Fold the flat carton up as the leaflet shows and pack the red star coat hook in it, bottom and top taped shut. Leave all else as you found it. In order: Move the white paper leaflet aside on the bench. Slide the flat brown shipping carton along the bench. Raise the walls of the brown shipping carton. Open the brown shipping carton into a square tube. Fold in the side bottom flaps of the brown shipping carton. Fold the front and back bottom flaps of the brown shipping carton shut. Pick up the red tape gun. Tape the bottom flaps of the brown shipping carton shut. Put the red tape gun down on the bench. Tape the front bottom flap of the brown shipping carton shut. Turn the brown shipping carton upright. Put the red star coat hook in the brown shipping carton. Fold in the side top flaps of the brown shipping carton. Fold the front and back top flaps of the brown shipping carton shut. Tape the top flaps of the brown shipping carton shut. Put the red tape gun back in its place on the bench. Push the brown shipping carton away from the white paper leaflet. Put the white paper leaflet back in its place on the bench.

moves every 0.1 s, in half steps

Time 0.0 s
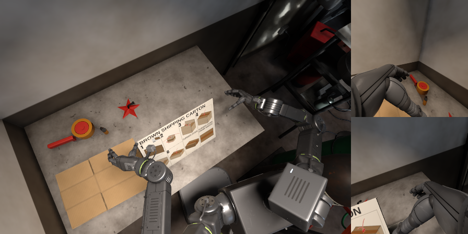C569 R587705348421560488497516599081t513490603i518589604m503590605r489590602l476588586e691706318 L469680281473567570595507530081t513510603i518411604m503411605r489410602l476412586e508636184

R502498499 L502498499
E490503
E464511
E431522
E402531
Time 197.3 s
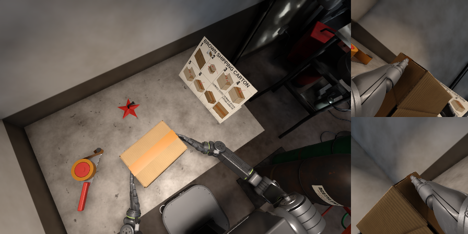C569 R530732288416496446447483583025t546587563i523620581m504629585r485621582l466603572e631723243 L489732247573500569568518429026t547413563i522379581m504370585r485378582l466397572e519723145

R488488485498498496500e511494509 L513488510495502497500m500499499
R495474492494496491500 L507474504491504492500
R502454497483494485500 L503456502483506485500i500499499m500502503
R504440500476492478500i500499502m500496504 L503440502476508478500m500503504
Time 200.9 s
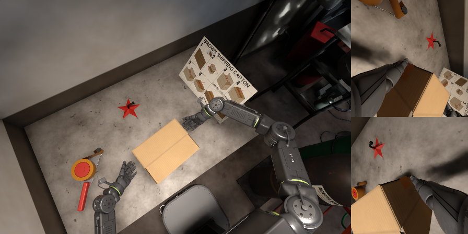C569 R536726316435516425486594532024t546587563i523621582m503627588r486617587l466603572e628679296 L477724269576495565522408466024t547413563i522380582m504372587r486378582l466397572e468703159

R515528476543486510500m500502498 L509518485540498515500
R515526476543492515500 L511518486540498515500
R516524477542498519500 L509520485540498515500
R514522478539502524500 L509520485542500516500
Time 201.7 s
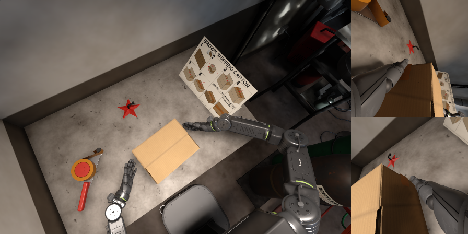C569 R541735309430533437465561571025t546587563i523621581m503629586r485619586l466603572e643682289 L480731264579481558539442429025t547413563i522380582m504371586r486378582l466397572e486716154

R511516483529508537500i500500499 L511522483536502525500
R509516485528508539500i500500499r500503496 L511522483534502526500
R509518485528508539500 L511522483533500527500
R508518486528508539500 L513520482531500529500
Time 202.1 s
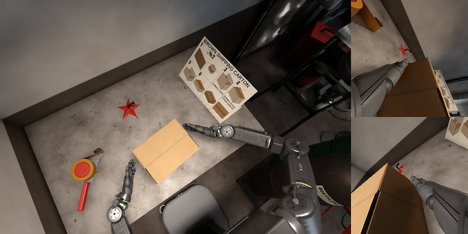C569 R542738307421527445457540581025t546587563i523621581m503629586r485619585l466603572e648690281 L482734261582482554545463419025t547413563i522380582m504371586r486378582l466397572e494720156

R508518486527508540500 L512520481530498531500
R510516487525506539500i500500501 L512520481529496532500
R510518487524506541500 L513522480527494533500
R510518487524506541500 L513522480527492533500
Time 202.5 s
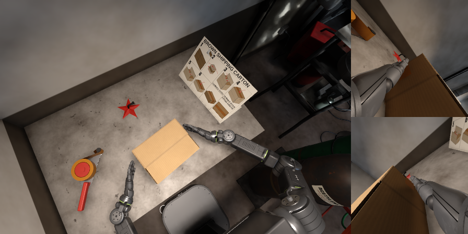C569 R543740305415516450453517587025t546587563i523621581m503629586r485619585l466603572e648706265 L484738258584489554552486416025t547413563i522380582m504371586r486378582l466397572e501723157

R510518487525504544500 L513522480524490534500
R507516488525504544500 L513522480524488534500
R507516488525502544500 L514524478524486534500
R505514489524502541500 L513522480523486531500e531506496
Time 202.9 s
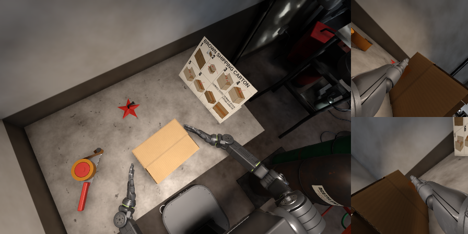C569 R544743304412502453453492588025t546587563i523621582m503629586r485619585l466603572e638719250 L486742255581497559559509419025t547413563i522380582m504371586r486378582l466397572e509725158

R504510490517502529500 L509514485517490522500
hold
L502502497
R501500498
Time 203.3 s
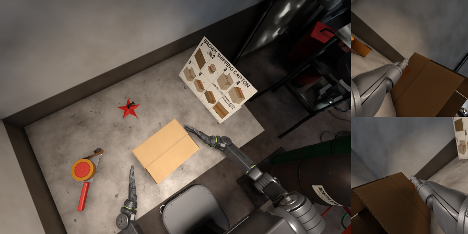C569 R544744303411496454455483588025t546587563i523621582m503629586r485619585l466603572e631722247 L486744254579500561560518422025t547413563i522380582m504371586r486378582l466397572e511725157

hold
hold
R485498486 L521498511
R469498474e494504491 L540498523499502502500e502500497
R462498467 L549498531e503500499
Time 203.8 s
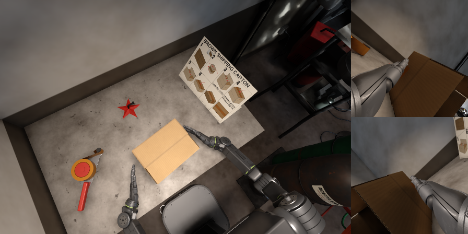C569 R542744302411496454455483588025t546587563i523621582m503629586r485619585l466603572e630722246 L489744256579500561560518422025t547413563i522380582m504371586r486378582l466397572e512725157

R465498469 L541498528
R473498476 L530500521
R478498482 L521498515e517504511
R489490488495500497500 L514490508496500495500m500501501
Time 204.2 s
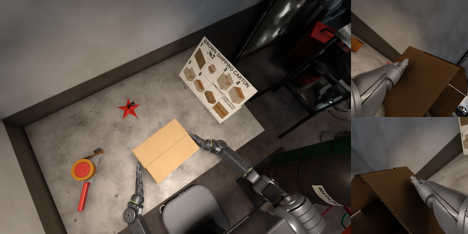C569 R537744298411496454455483588025t546587563i523621582m503630585r485621583l466603572e629723244 L495744260579501561560518422026t547413563i522380582m504369583r486379582l466397572e513726158

R494478491491498492500r500501498 L510478504491502492500m500501502
R500462496483494485500i500498502 L506462501483506485500m500502502r500501501
R504450498475490480500i500498502r500500499 L504450500475508480500m500503504
R506444501468488476500i500498501m501497503r500500499 L504444505469510474500m500504505
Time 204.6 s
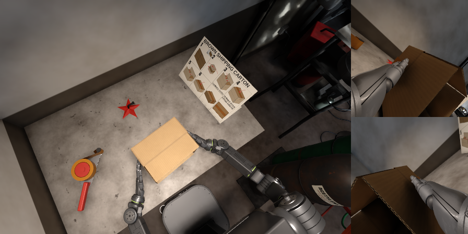C569 R537739297411499454454494589026t546587563i522621581m503631583r485622582l466603572e636721246 L495739260580500561560507421028t547413563i522378580m503367580r485377580l466397572e511725154

R508444505465486473500i500499500m501497504 L505444508466510472500m500506508r500501502
R509448508465486473500m501496504r501500499 L505448510465510469500i501502502m500507509
R509450512463486472500m501496505r501499499 L504450512465510469500
R508456514462486474500i500501500e542402606 L504454517465510469500i501502502r500502503
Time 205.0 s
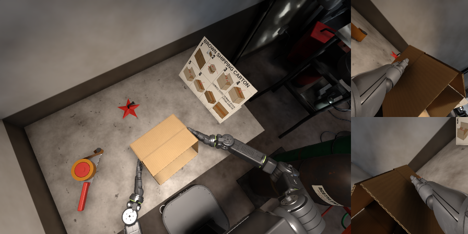C569 R539731299414502449450519585026t546587563i522621580m504631582r485623580l466603572e648709261 L495731262581499558557481420027t547413563i522379581m504368581r485377581l466397572e498720148

R508460517462486474500i500501500r501497501e528402600 L505458519467510470500r499501502
R511464521461486476500i500499501m500494507r500498499 L503464521465510469500i501502502m501507509r499501501
R510468522461486476500i500497503r500498501 L502470523466510467500m501508509r500501502
R507474523459488475500m500493508 L503474525465508469500m501508509
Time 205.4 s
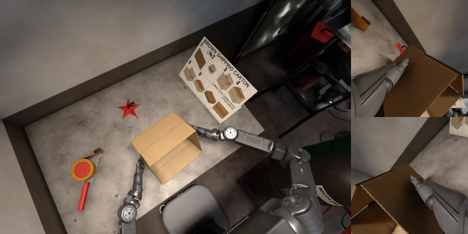C569 R541725303417503444451544575027t546587563i522622580m504633581r485622578l466603572e652694276 L494725265583496556549455425026t547413563i523380582m503368582r485379583l466397572e484713149

R503478525459490475500m501492509r500498503 L504478528465506469500m501508509
R500484526460494473500 L506482532464504471500i500500501m501509509r500500499
R499488525462496474500i500498503m501492509r500499503 L507488535463500472500m501509510r500501500
R496494526463498472500i500498503m500490511r500499503 L506494539462498474500m501510511
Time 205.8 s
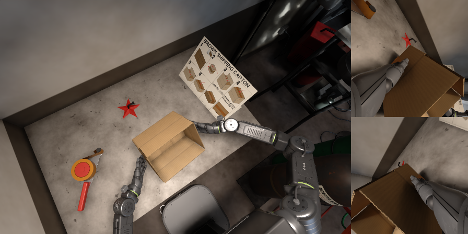C569 R542723308419503441458567561027t546587563i522621581m504632582r485621580l466603572e650685284 L494722270582494557539433437026t547413563i523380583m504369583r485379582l466397572e476709155

R493498526463498472500m500489512 L506498539461498476500i499500500m501511511r501500500
R490504527463498472500m500491510r500498503 L504502540459498475500r500499499
R489508526462498474500i501499501m500490510 L504508540459500475500m500510510
R485514524462498474500m500490511r500498503 L501514540459500475500i500499499m500511510
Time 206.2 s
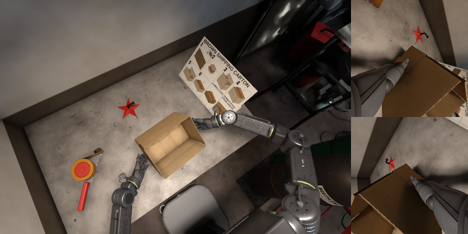C569 R541724314419504442471584546026t546587563i522620582m504630583r485621582l466603572e645681289 L494723276580497560531416456025t547413563i522380583m504370585r485379582l466397572e472708164

R484518523460498473500m500489511e437498529 L499520539461500476500m500511510
R481526523460498473500e431500528 L499526539460500477500m500511511
R479530522461500476500m500489511r500499501e426504525 L497530538460500477500i500499498
R481528516468500483500i500500499 L497528531468500480500m500511511
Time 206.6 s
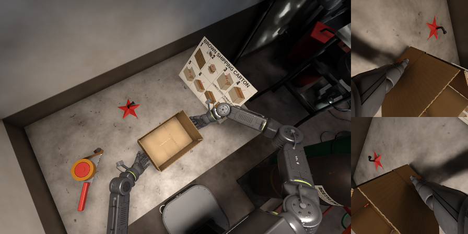C569 R539728319420505441487596526025t546587563i523620582m503629585r485620583l466603572e635680293 L492728283579503561520405478026t547413563i522379581m504370584r485378582l466397572e470707175

R486522510477500488500i499501499r500501500 L499524521479500485500i500499499m500512512
R499512509m501489511 L493514503490502489500i500501501
R516504512 L483504489497502493500
R533498523r500500499 L469500474i500501501m500511511
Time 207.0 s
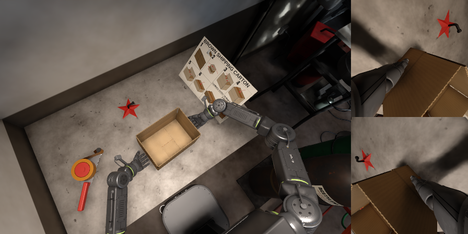C569 R539731322420505441493598517024t546587563i522621581m504626588r485621583l466603572e630681295 L490731285579505561515402489024t547413563i522380582m504374589r485378582l466397572e470706179

R548492530r500501498 L458494462504500498500
R560468528510500511500m500498501r500501499 L456470449515500507500m500502502
R564438518523500519500m500507493 L463440442524500518500m500495495e473474427
R562412506534500526500m500509491 L478412441534500526500m500492493e470466416
